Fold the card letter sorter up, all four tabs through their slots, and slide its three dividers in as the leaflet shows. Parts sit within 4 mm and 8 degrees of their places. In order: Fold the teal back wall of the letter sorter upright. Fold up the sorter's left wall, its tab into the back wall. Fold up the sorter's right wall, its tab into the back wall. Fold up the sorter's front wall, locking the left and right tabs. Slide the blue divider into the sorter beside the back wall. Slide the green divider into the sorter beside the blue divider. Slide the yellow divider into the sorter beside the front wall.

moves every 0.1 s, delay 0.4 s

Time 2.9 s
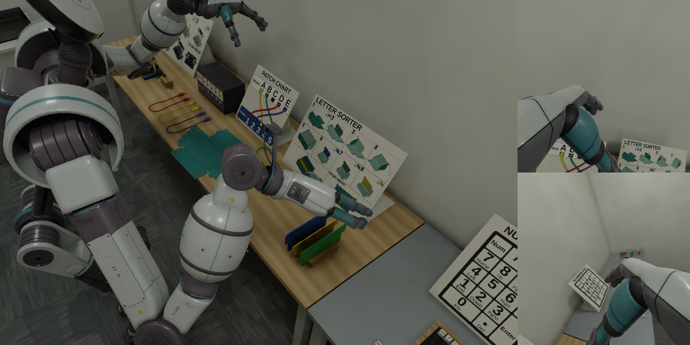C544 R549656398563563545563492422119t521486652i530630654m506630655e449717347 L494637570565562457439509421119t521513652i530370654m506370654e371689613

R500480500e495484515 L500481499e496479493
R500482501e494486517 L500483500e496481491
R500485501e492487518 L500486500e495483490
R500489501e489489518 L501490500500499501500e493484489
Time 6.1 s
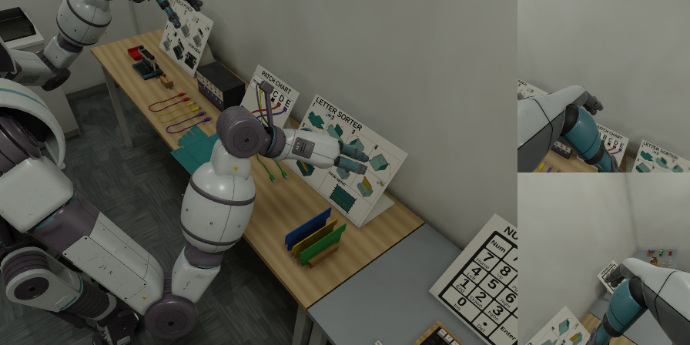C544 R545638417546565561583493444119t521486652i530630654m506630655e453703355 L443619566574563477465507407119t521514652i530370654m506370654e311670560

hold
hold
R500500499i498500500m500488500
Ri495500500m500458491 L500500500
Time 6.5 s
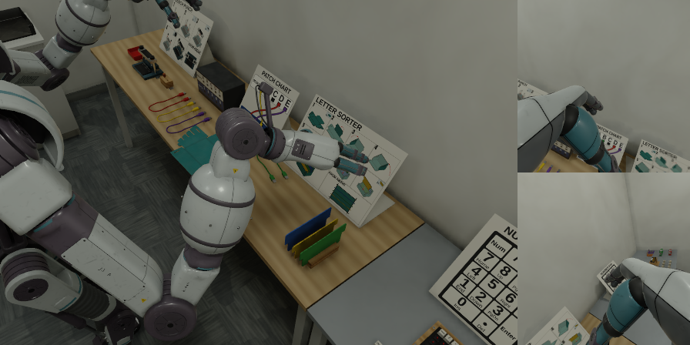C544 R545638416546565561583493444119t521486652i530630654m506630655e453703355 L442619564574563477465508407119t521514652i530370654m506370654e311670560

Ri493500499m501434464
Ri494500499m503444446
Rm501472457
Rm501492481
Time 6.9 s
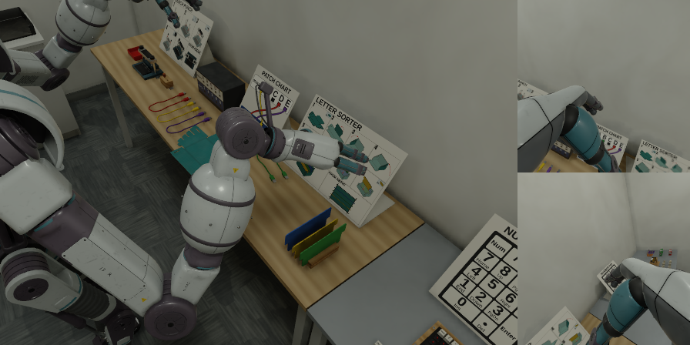C544 R545638416546565561583493444119t521486652i530630654m506630655e453703355 L442619565574563477465508407119t521514652i530370654m506370654e311670560

Rm501497491
Rm500500494
hold
hold
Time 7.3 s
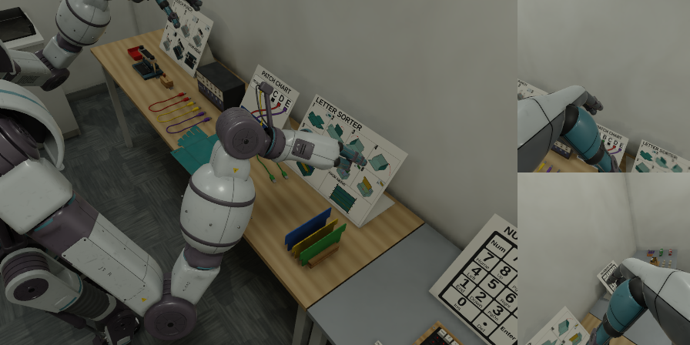C544 R545638416546565561583493444086t521486652i522629653m508556603e453703355 L442619565574563477465508407119t521514652i530370654m506370654e311670560

Lt522489503i501491497m500496500
Lt559453496i503475488m500480496
Lt572417475i505466479m500464489
Lt543396450i506463470m500454478
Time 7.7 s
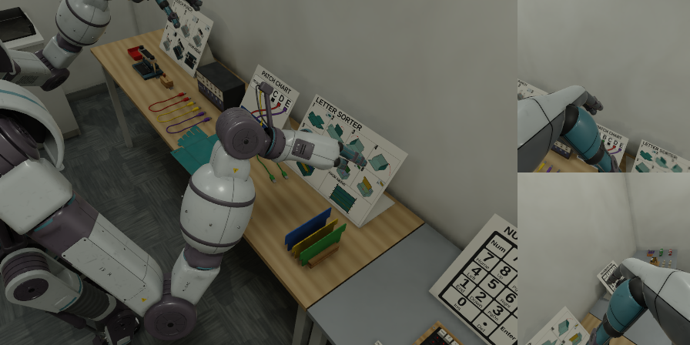C544 R545638416546565561583493444085t521486652i522629653m508555593e453703355 L442619565574563477465508407119t521514652i530370654m506370654e311670560

Lt493405445i505478480m501469482
Lt473441464m501485488
Lt482478488i501497497m500491491
Lt495500503i496510510m500503502
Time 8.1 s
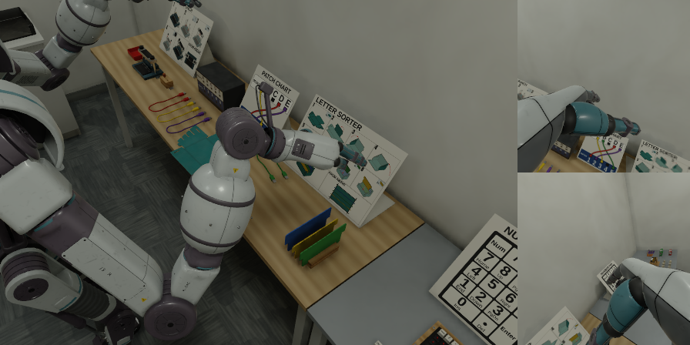C544 R545638416546565561583493444085t521486652i522629653m508555593e453703355 L442619565574563477465508407090t595450638i534340637m506339647e311670560

Lt496517512i488547532m499545524
Lt485533515i489586535m500607512
Lt471547508i495597517m502614465
Lt461552493i499564501m503574444
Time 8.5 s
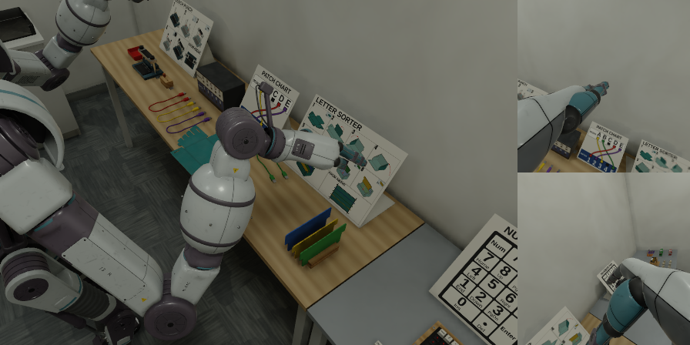C544 R545638416546565561583493444085t521486652i522629653m508555593e453703355 L442619565574563477465508407037t577375594i538324621m506313629e311670560

Lt473535491i500527496m502523461
L500500500t484519496i500506498
Lt493504497i500503499m500501493
Lt496503498i501506499m500500494
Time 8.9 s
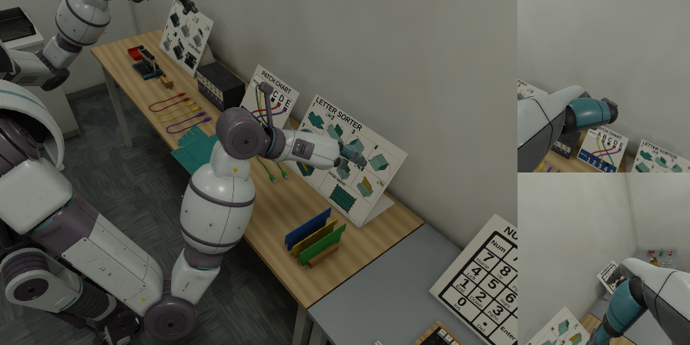C544 R545638416546565561583493444085t521486652i522629653m508555593e453703355 L442619565574563477465508407000t560408610i525408659m506422638e311670560

Li500503500
Li500504499
hold
Ri500498501 Li500501500
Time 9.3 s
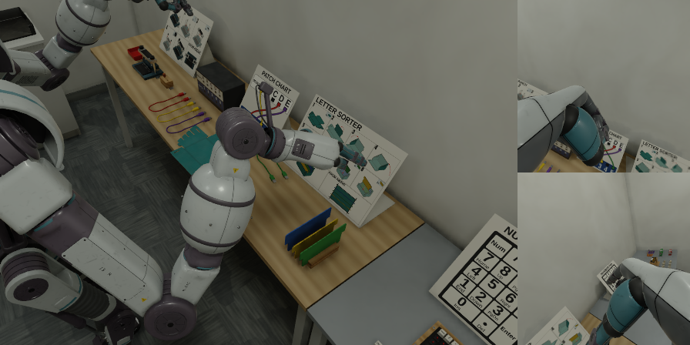C544 R545638416546565561583493444085t521486652i522629653m508555593e453703355 L442619565574563477465508407000t531444602i525436655m508446596e311670560

R497504506499498500500t500504501i500489502 L500505500501501500500
R492510516496494500500t500507502i500486502 L499512499504503500500
R487517527494491500500t500509501i500486501 L498521499506506500500
R483521536493488499500t500510500i500490500 L497527499508508500500
R481525541491486499500t500510500i500490500e494503495 L496533499509508500500
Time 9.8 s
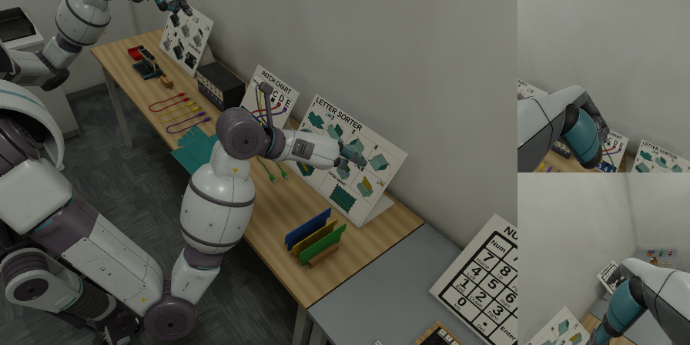C544 R545638416546565561583493444085t521486652i522628653m508555593e453703355 L442619565574563477464508407000t530446600i526440654m508445593e311670560

R480526541491486500500t500510500i500490495e497501495 L496534498509509500500
R481525541492486500500t500510500i501490489e498501498 L497534498510509500500
R481525541492486500500t500510498i502491484 L497534498510509500500
R481526541491485500500t500510493i502492486 L497536497509509501500
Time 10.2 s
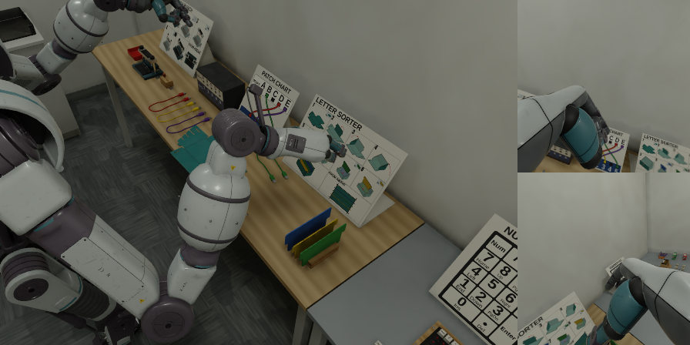C544 R539646429538571560590488458063t522499653i522610655m508555593e450705355 L442629564572566477456517412000t530446600i526440654m508445593e303673557

R481525542491485500500t501510486i502491492 L497535498509510500500
R481525542491486500500t502510482i501491497 L497535498510510500500
R481525542492486500500t502509487i501494499e505498508 L496535498510509500500
R480525542492485500500t501509494i501495500e506497508 L497535498509509500500
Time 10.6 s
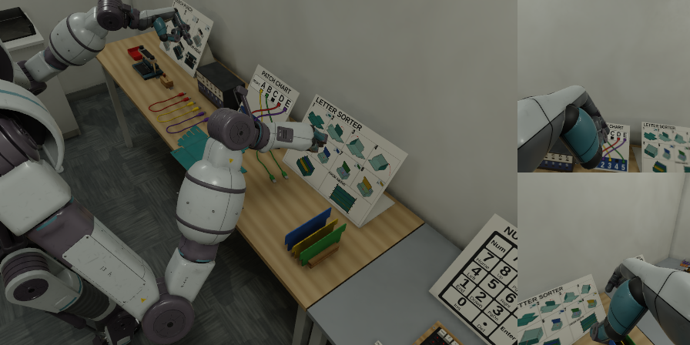C544 R530658447526579556596483480042t522512652i523595640m508555593e450705354 L440644563568570478444529422000t530446600i526440654m508445593e291676552

R480525541491485499500t500509498i500496500e507497512 L497535497509509500500
R481526542491486499500t500507499e507498516 L497535498510509500500
R481526543492486500500t500503500i500499500e507498519 L497535498510510501500
R481525543492486500500t500501500 L496534499509510501500
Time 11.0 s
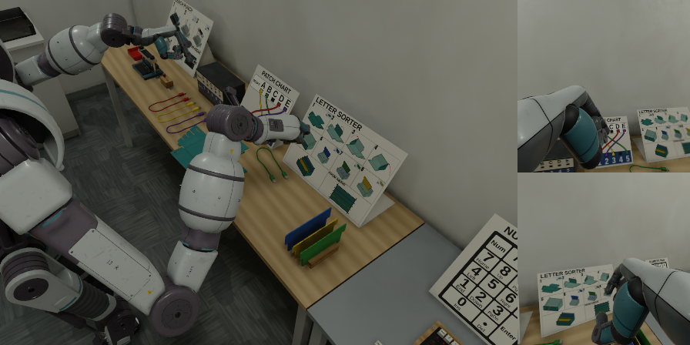C544 R521669465515586549598482503024t524525634i525585635m508555593e451705357 L439660562565573479434540436000t530446600i526440654m508445593e281675548

R480526542492486500500t500502500 L496535498509509500500
R480526542492486500500t500501499i500497499m500500499 L497535497510509500500
R480525543491485500500t500501500i500499500 L497534497510510500500
R480525543491485500500i500501500 L497535497509510501500
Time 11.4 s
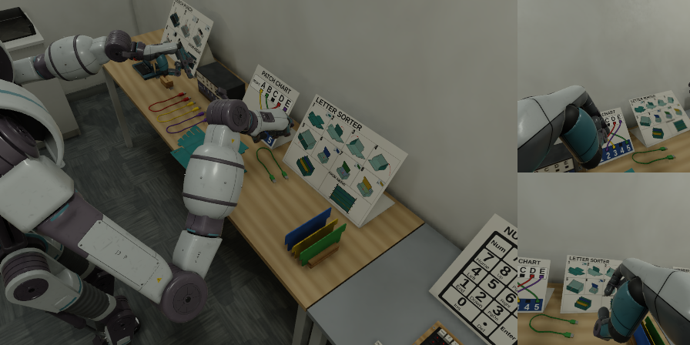C544 R512681483506592538595483526015t524533633i526582635m508555593e455703364 L437675561561577482426548453000t530446600i526440654m508445593e273671548

R480525543492486500500 L497536498509509501500
R480526543492486500500i500501500 L498537497509509500500
R480525543492486500500e506492533 L499537496510510500500
R481525541492487500500 L500537497509509501500e512487513
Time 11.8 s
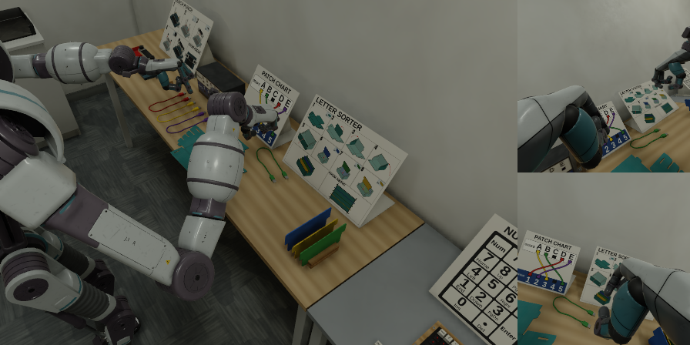C544 R504693501500597525587488548013t524534633i526581635m508555592e457702376 L436690560558580485420553472000t530446600i526440654m508445593e270664551

R483524539493488500500 L502535496508507501500e510510500
R483525538493488500500 L505535492507507501500e509534486
R483526539494488499500 L507535492507507501500e510543480
R484530540494489499500 L510536491506506500500e514539481
